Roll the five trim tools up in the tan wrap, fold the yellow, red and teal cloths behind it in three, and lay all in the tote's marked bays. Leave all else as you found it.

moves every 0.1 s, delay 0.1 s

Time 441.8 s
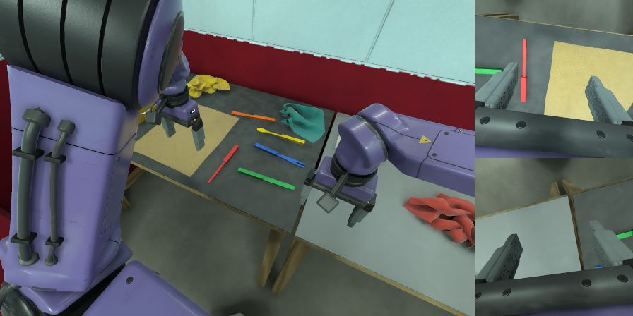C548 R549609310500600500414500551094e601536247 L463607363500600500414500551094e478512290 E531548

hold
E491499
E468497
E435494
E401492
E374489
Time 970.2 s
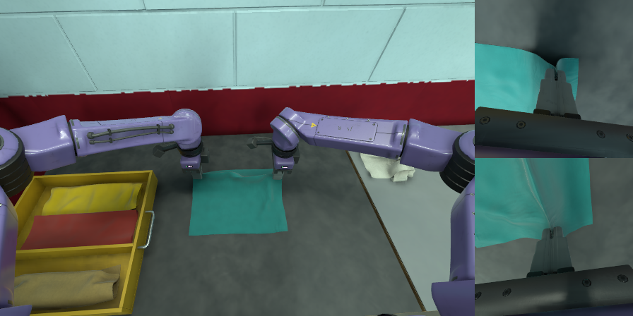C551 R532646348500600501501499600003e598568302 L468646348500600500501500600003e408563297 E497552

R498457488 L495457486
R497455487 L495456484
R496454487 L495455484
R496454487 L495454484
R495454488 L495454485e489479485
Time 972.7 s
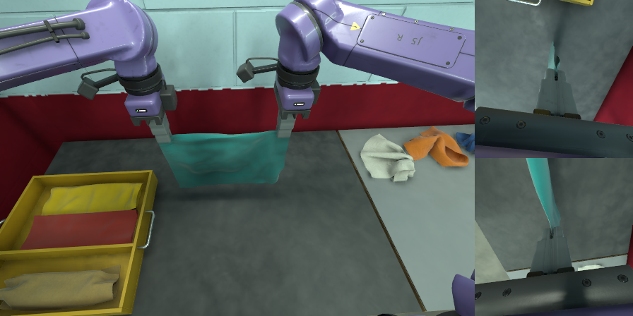C551 R525587337500600500494500600003e597540294 L460587333500600500495500600003e396535278 E497552

hold
hold
hold
hold
hold
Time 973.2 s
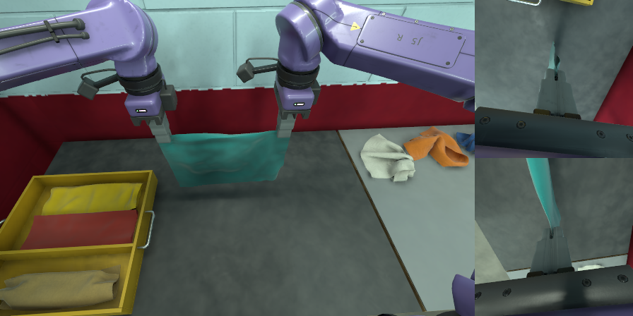C551 R525587337500600500494500600003e597540294 L460587333500600500495500600003e396535278 E497552

hold
hold
hold
hold
hold
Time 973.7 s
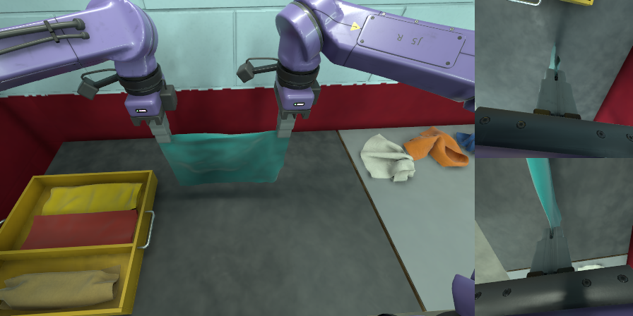C551 R525587337500600500494500600003e597540294 L460587333500600500495500600003e396535278 E497552

hold
hold
hold
hold
hold
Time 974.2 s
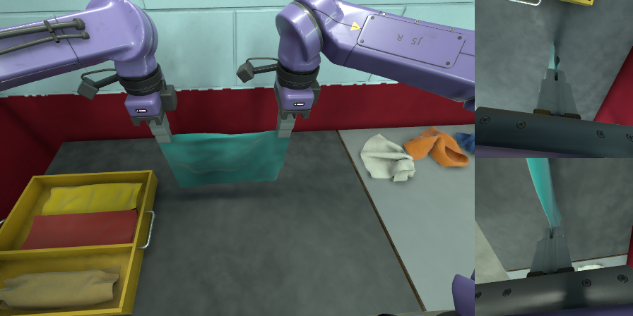C551 R525587337500600500494500600003e597540294 L460587333500600500495500600003e396535278 E497552

hold
hold
hold
B500500503
B500500514
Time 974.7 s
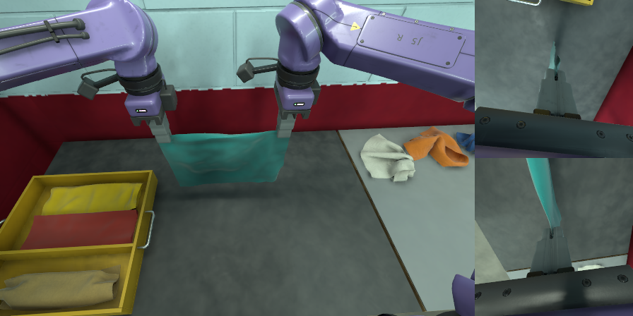C551 R525587337500600500494500600003e597540294 L460587333500600500495500600003e396535278 E497552

B500500531
R498500499 B500500549
R496500499 L497500499 B500500561
L497500499500499500500 B500500569
B500500571
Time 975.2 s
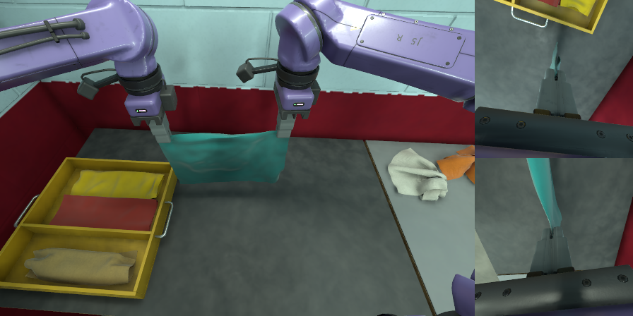C551 R525587337500600500494500600003e597540294 L460587333500600500495500600003e396535278 E497552

B500500569
B500500562
B500500551
B500500536
B500500518
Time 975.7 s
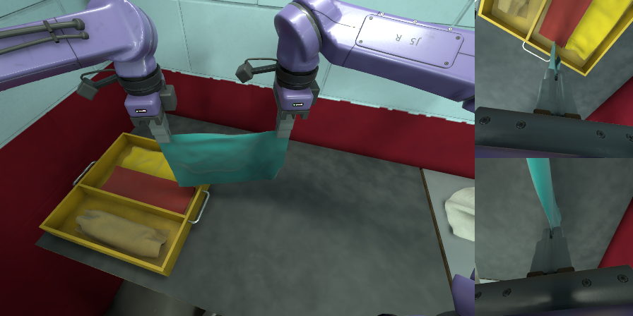C551 R525587337500600500494500600003e598540293 L460587333500600500494500600003e398535279 E497552

R502500500 L502499500
R503500500 L503499500
hold
hold
hold
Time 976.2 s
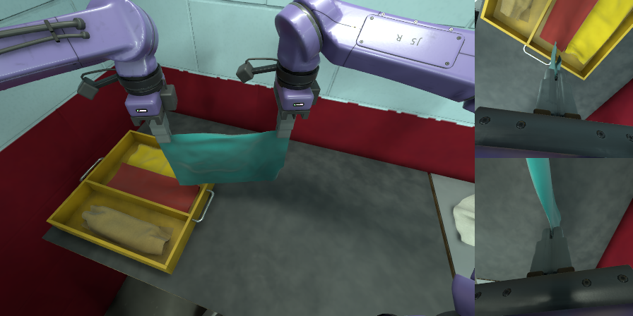C551 R525587337500600500494500600003e597540294 L460587333500600500494500600003e396535278 E497552

hold
hold
hold
hold
hold
